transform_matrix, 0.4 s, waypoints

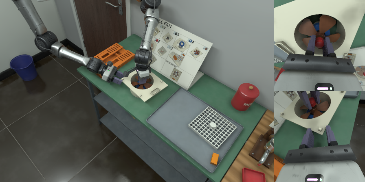R 504 161 73, 60 71 -37, 77 -64 0, 38. L 571 267 88, 0 0 -100, -99 12 0, 25. Base. Camera 1289 -77 958, -58 25 -77, 40 92 0
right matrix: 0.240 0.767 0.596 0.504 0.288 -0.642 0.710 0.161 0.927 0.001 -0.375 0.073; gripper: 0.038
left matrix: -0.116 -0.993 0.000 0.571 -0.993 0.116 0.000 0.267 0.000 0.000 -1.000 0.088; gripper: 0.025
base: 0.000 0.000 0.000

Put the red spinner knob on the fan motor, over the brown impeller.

right matrix: 0.240 0.767 0.595 0.504 0.288 -0.642 0.711 0.161 0.927 0.001 -0.375 0.073
left matrix: -0.116 -0.993 0.001 0.571 -0.993 0.116 0.000 0.268 0.000 -0.001 -1.000 0.089; gripper: 0.019
